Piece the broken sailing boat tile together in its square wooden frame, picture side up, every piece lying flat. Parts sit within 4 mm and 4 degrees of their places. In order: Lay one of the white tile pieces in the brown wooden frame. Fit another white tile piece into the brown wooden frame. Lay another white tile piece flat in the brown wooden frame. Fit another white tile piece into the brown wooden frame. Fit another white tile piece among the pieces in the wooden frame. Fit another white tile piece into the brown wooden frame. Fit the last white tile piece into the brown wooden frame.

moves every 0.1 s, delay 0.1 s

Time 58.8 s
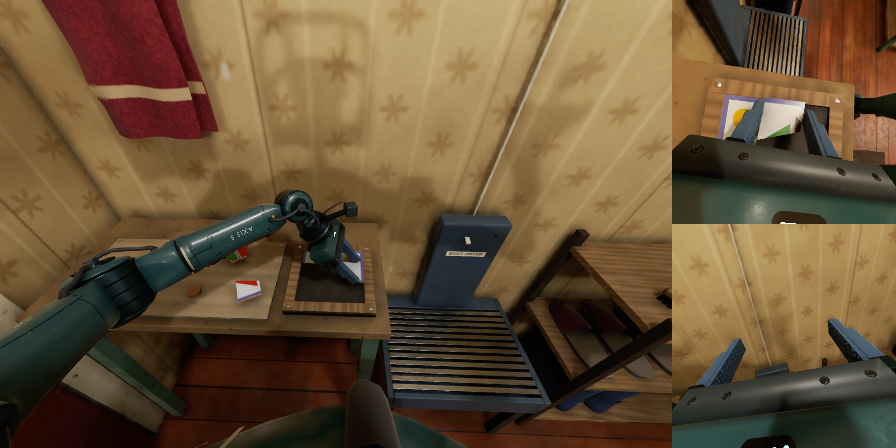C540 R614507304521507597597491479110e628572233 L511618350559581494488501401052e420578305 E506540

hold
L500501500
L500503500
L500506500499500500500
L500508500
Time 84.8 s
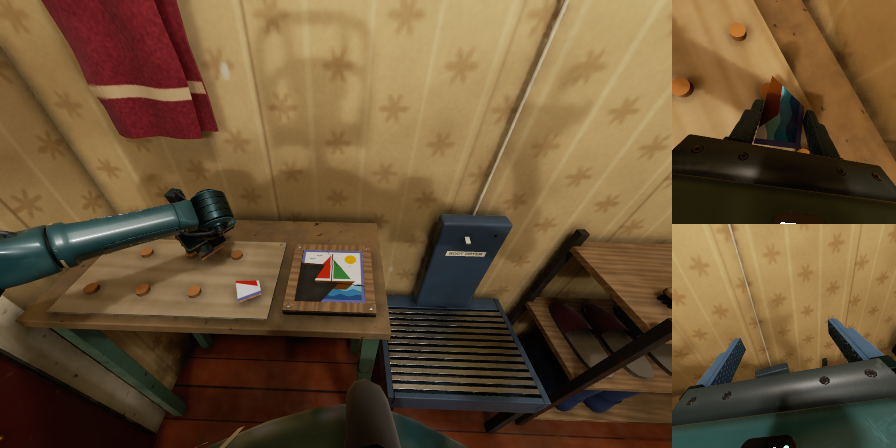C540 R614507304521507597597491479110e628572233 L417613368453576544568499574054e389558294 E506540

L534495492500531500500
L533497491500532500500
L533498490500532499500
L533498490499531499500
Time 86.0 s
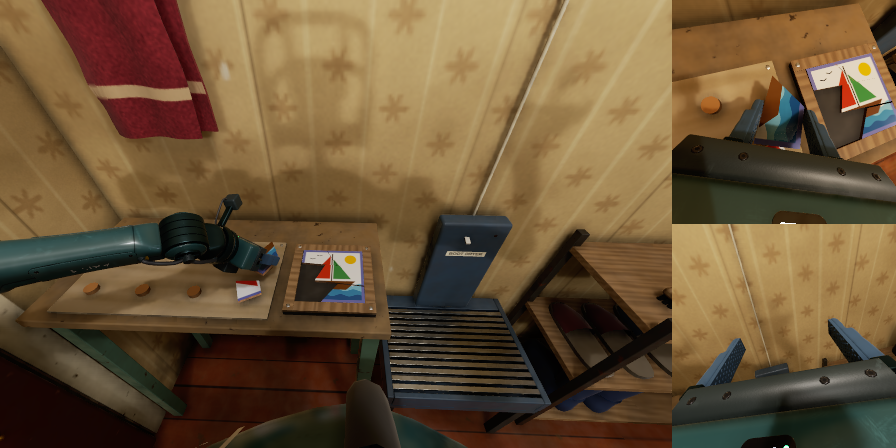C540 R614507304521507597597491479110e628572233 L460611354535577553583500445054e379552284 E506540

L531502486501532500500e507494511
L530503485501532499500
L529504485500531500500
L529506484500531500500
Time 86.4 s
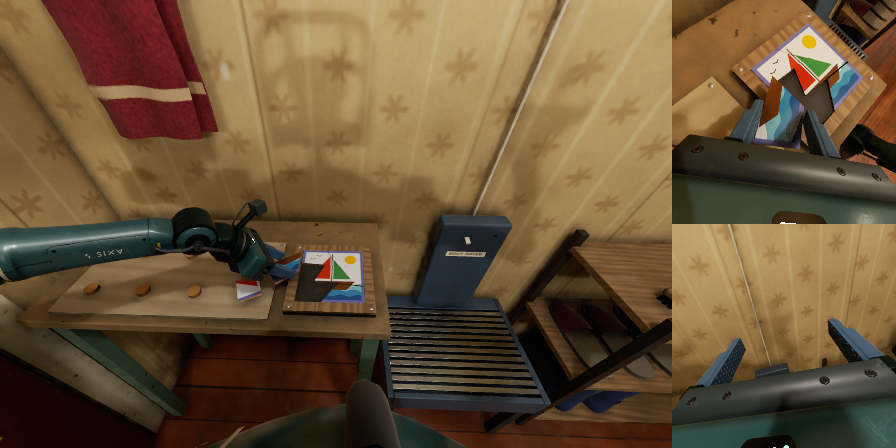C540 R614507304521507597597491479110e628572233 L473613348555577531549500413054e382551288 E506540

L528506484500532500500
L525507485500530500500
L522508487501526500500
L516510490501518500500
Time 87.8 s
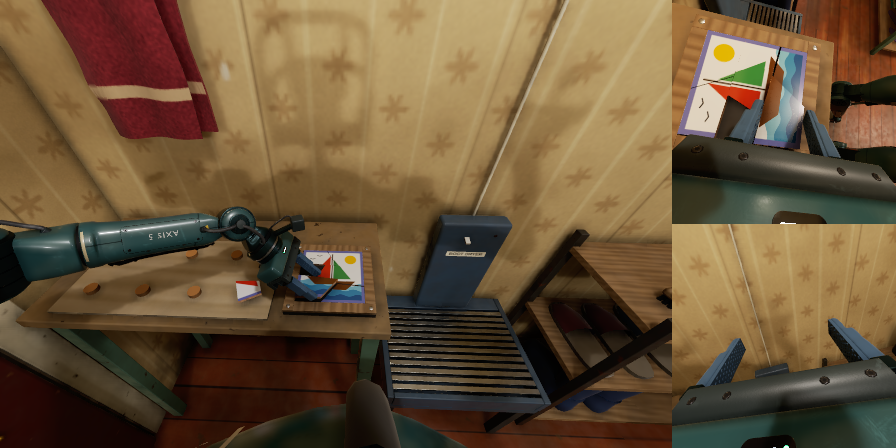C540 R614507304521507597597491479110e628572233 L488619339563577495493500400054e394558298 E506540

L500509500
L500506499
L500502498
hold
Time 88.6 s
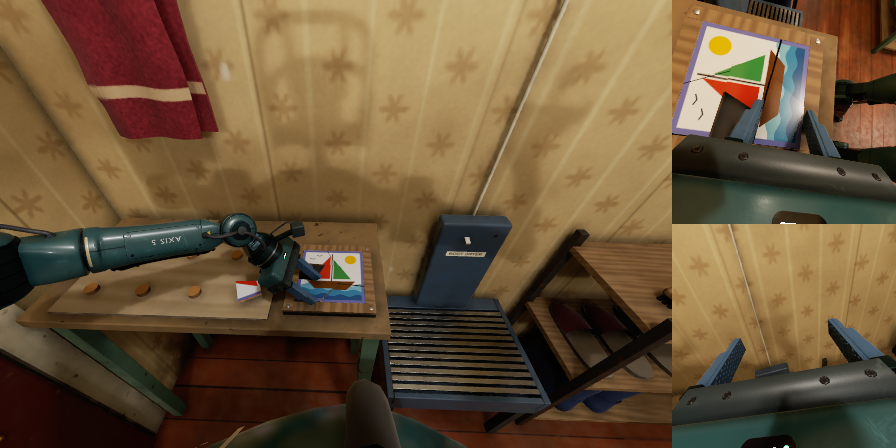C540 R614507304521507597597491479110e628572233 L487622339563577495493500400054e394559298 E506540

hold
hold
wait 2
L499494500500500500507
L497488500500498500500
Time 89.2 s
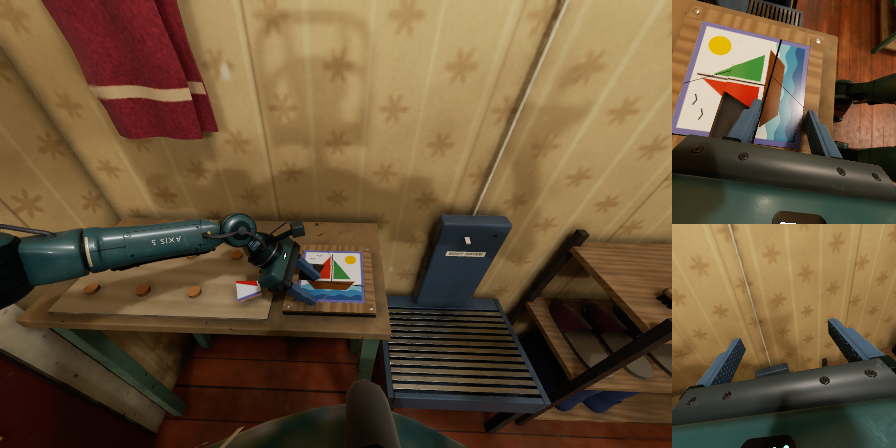C540 R614507304521507597597491479110e628572233 L487622339563577495493500400057e394559298 E506540

L492483501500490500500
L486482502500481501500
L483485503500474501500
L482489503500471501500
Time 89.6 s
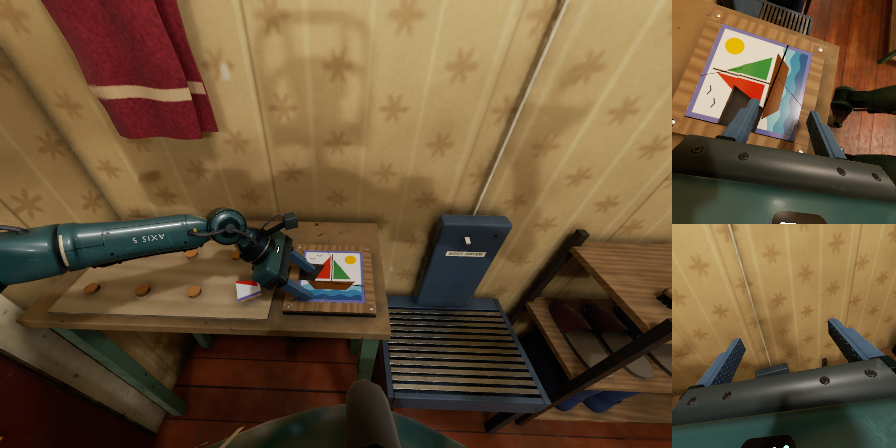C540 R614507304521507597597491479110e628572233 L484616339563578505507500400064e389555295 E506540

L481492503499470500500
L481494504499469500500
L481497503499469501500
L481497503499469501500e494501492
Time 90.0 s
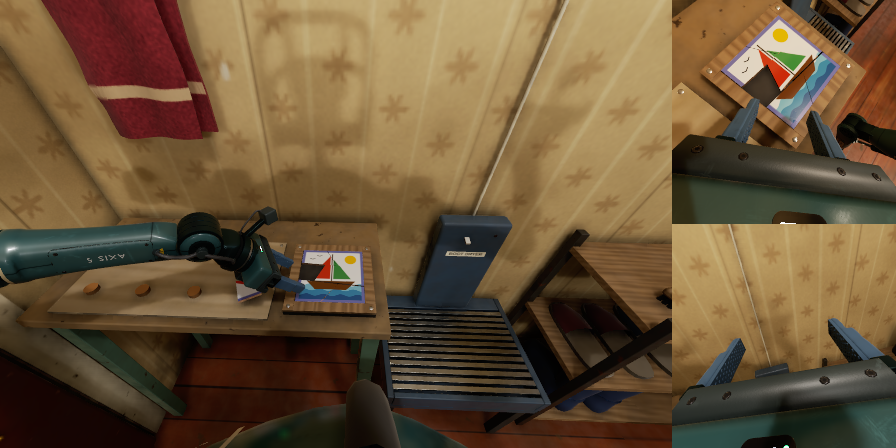C540 R614507304521507597597491479110e628572233 L477612341556578528544501410064e382551288 E506540

L480498503499469500500
L479498503499469500500
L479500502499469501500
L479501502499469501500
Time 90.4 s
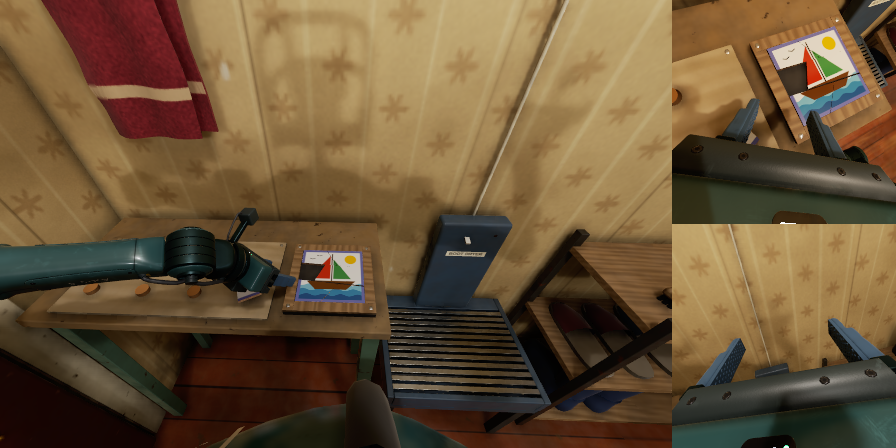C540 R614507304521507597597491479110e628572233 L467611342535579551582500443064e380553285 E506540

L479502501499469500500
L479502500499469500500e509506509
L480503500499469501500e510506512
L480504500499469501500e512507513
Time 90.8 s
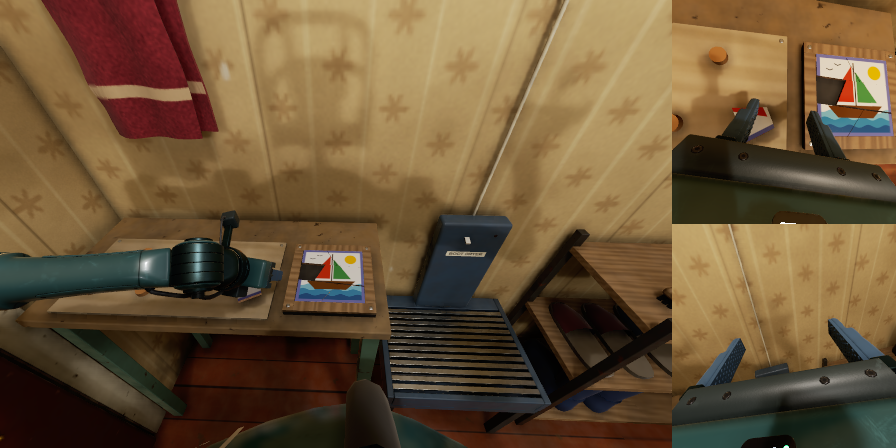C540 R614507304521507597597491479110e628572233 L458611342509579561599500486064e382556287 E506540

L481507499499472500500
L484508498500476500500
L489508498500483501500
L493508499500490501500
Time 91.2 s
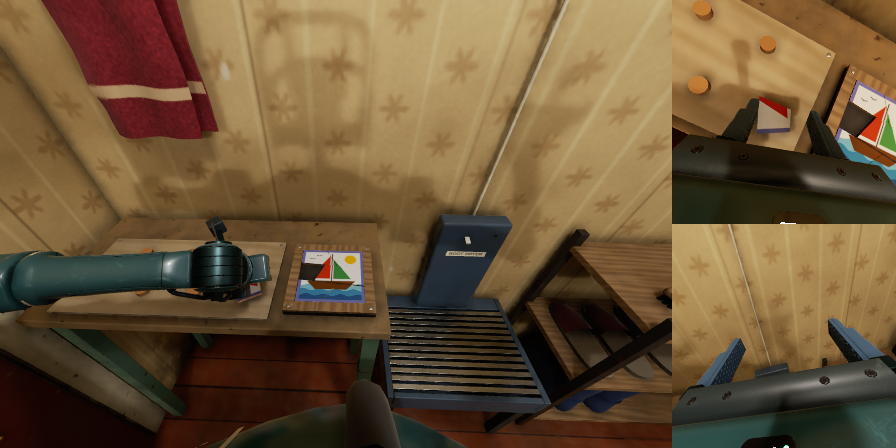C540 R614507304521507597597491479110e628572233 L450613342484579559596500527064e387559291 E506540

L497505500500495500500
hold
hold
L500503500
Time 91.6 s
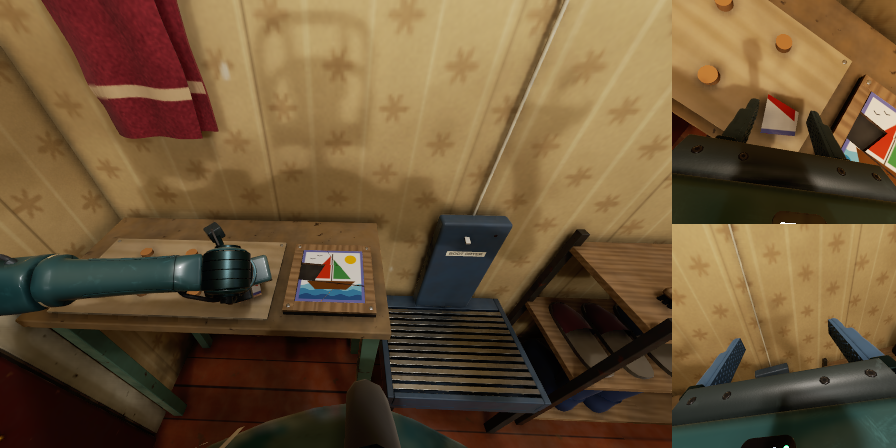C540 R614507304521507597597491479110e628572233 L449615341478579557593500536064e389561292 E506540

L500505500
L500509500
L500511500
L500510500
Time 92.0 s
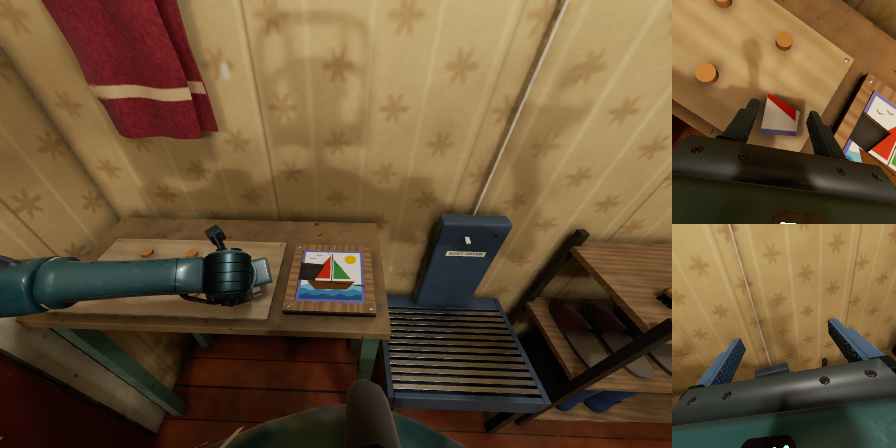C540 R614507304521507597597491479110e628572233 L449617341478579557593500536064e389562292 E506540

L500507500
L501504500
hold
hold
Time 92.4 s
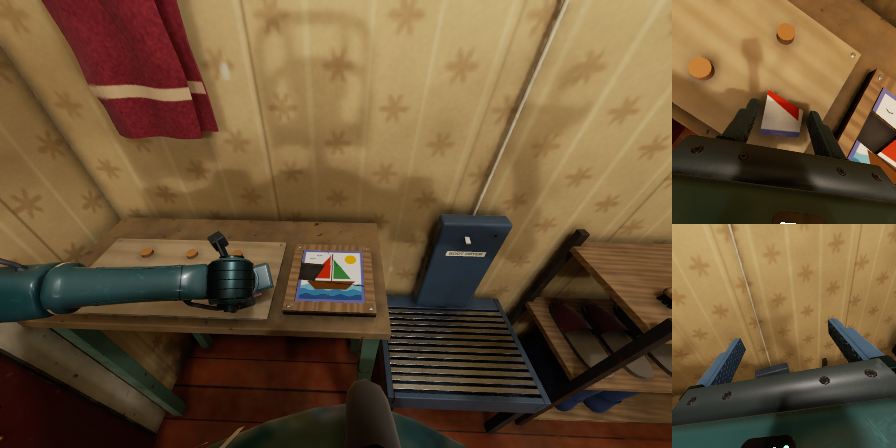C540 R614507304521507597597491479110e628572233 L449621342478579557593500536064e389564292 E506540

hold
L500500500500500500480
hold
hold
hold
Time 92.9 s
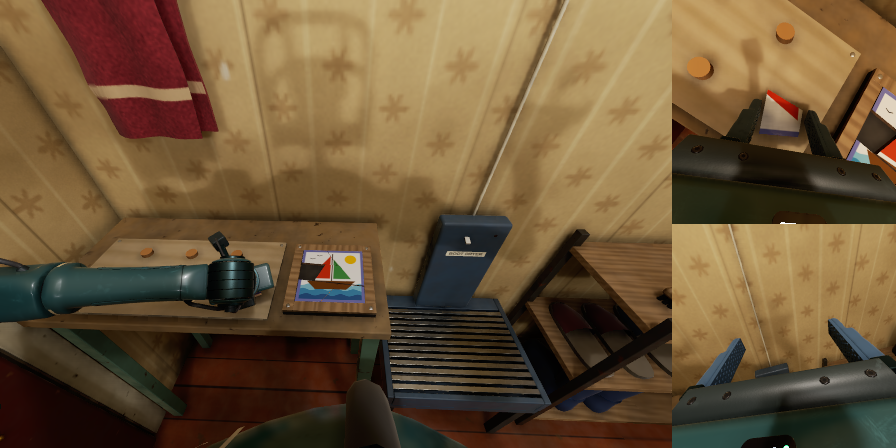C540 R614507304521507597597491479110e628572233 L449621342478579557593500536054e389564292 E506540

hold
hold
L500500500500500500493
L500500500500500500504
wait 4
L500494501
L503488502500503500500
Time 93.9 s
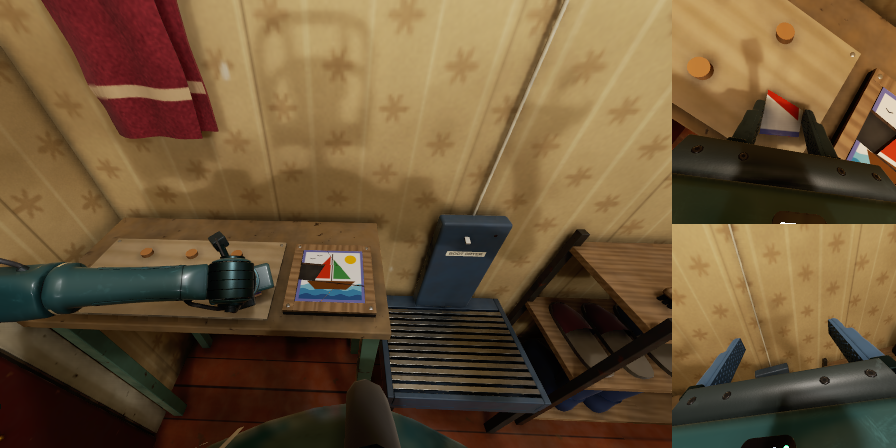C540 R614507304521507597597491479110e628572233 L449621341478579557593500536050e389564292 E506540

L509483505500511500500
L515482507500520499500
L519485509500526499500e491483496
L521490509500530499500e491486494
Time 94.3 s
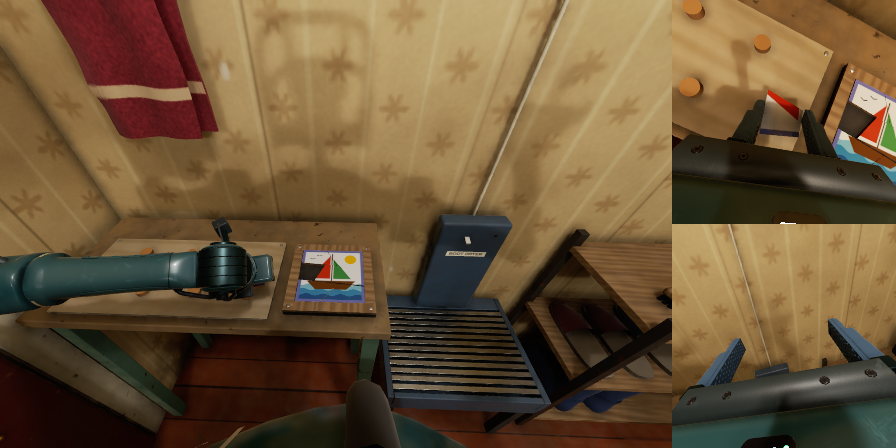C540 R614507304521507597597491479110e628572233 L453614344490580560599500516050e387560291 E506540

L521493508500531500500e491489493
L521495507500531500500e492491494
L520497507500531500500e494491496
L520498506500531499500e496490498
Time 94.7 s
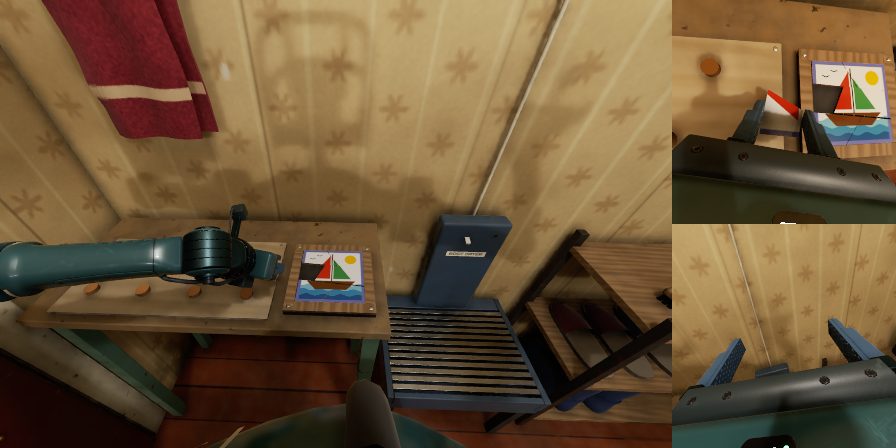C540 R614507304521507597597491479110e628572233 L462611347517580558596500471050e384555289 E506540

L519498506500531499500e498490500
L519500505500532500500
L519501505501532500500
L518502505501531500500
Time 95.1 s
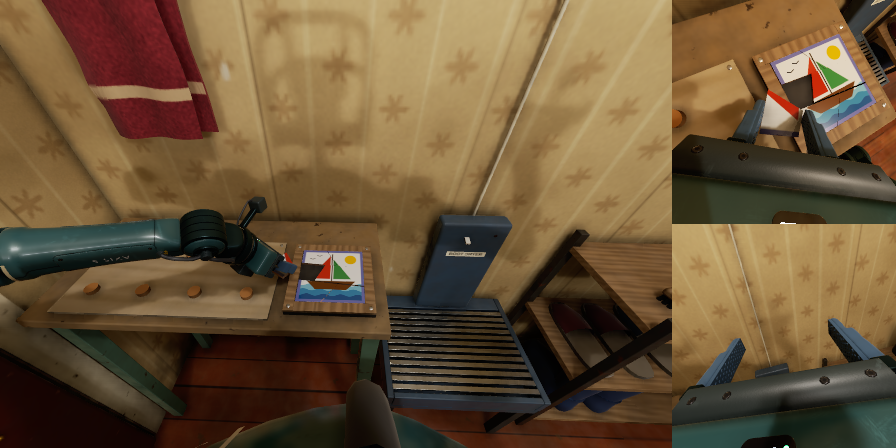C540 R614507304521507597597491479110e628572233 L471611350541580543572500431050e384551290 E506540

L518503504500531500500
L517504503500532500500
L517505503501532500500
L516507503501531500500
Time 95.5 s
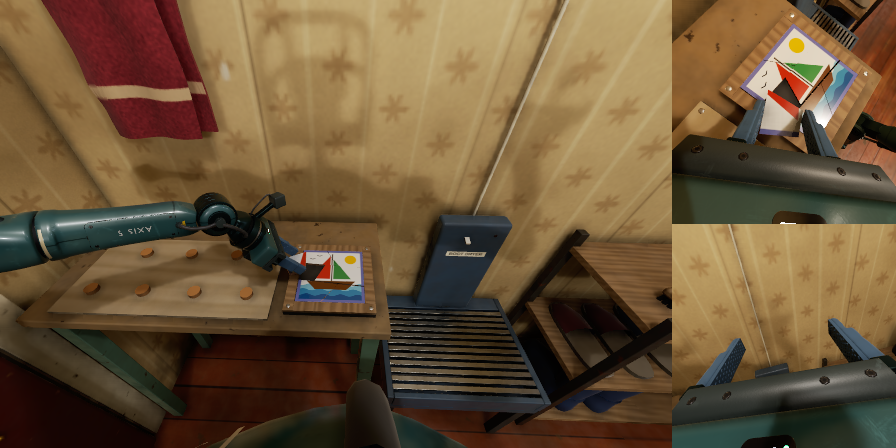C540 R614507304521507597597491479110e628572233 L478613352556580520534500406050e388551295 E506540

L515509502501529500500
L512510501500526500500
L508510501500518500500
L505510500501510500500
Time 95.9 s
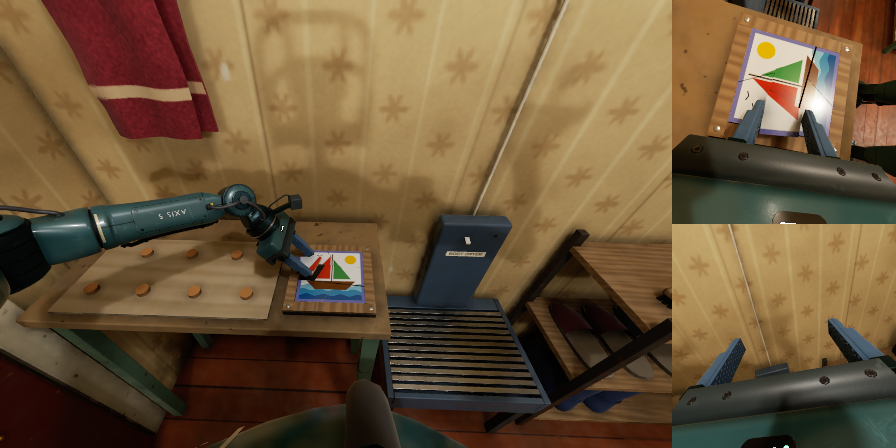C540 R614507304521507597597491479110e628572233 L484617353559581496495500400050e398556302 E506540

L502506500501504500500
hold
hold
L500503500
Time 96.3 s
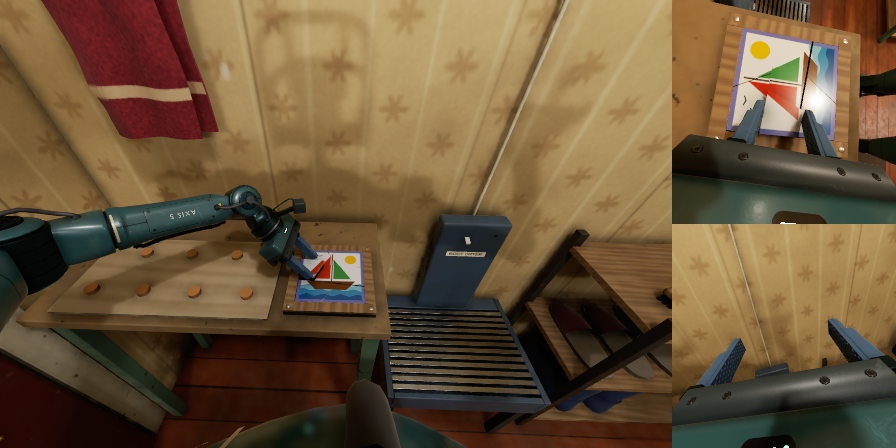C540 R614507304521507597597491479110e628572233 L484619353559581494489500401050e401558304 E506540

L499506500
L499508500
L500507500
hold
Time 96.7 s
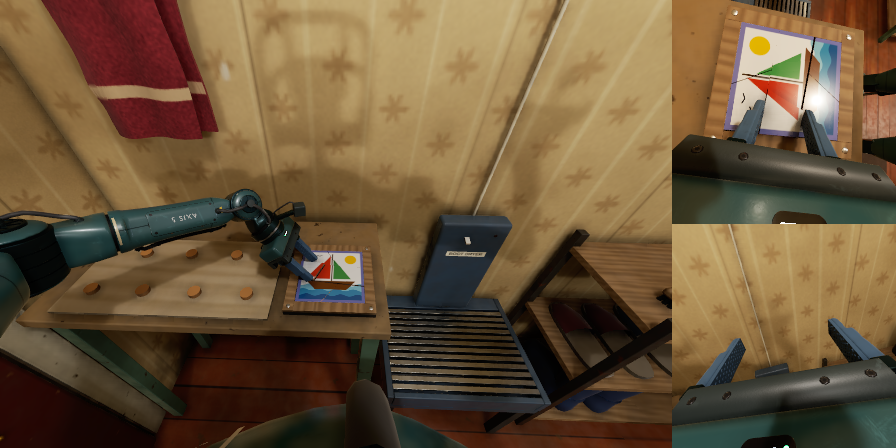C540 R614507304521507597597491479110e628572233 L484621353559581494489500401050e401559303 E506540

L500501500
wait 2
L500500500500501500510
L500500500500501500503
hold
